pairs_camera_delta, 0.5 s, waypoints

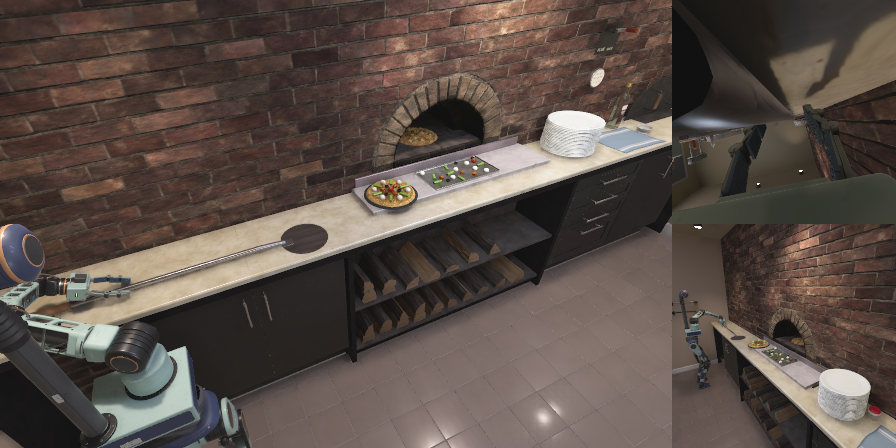R -842 249 1462, 86 8 51, -39 -54 75, 67. Base. Camera 1030, -5 -80 -60

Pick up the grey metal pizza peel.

position x=+0 y=+1 z=+1 rotation rx=-0.1 ry=-0.8 rz=+0.1 grip=-7 | base forward=+0 left=+0 turn_left=+0.0
